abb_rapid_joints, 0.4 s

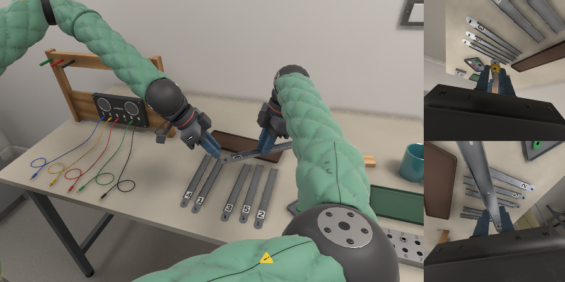R joints 88 12 -93 70 108 -92 -107, 845 105 146, -32 9 -94, -25 -97 0, 23. L joints 112 49 -122 127 62 -49 -119, 713 144 175, 48 -25 -84, 47 88 0, 21. Torso joints 655. Camera 445 -411 679, 33 72 -61, 88 -47 -8
T_ROB_R: MoveAbsJ [88.4,12.1,-93.2,70.3,107.9,-91.5,-107.4], vmax, fine, tool0;
T_ROB_R: g_MoveTo 23.5;
T_ROB_L: MoveAbsJ [112.3,49.2,-122.2,126.7,62.0,-49.4,-119.0], vmax, fine, tool0;
T_ROB_L: g_MoveTo 21.1;
Set_torso [654.7];

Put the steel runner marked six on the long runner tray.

T_ROB_R: MoveAbsJ [88.4,12.1,-93.2,70.4,108.0,-91.5,-107.4], vmax, fine, tool0;
T_ROB_R: g_MoveTo 0.0;
T_ROB_L: MoveAbsJ [112.1,49.0,-122.2,126.4,61.7,-49.2,-119.0], vmax, fine, tool0;
T_ROB_L: g_MoveTo 16.2;
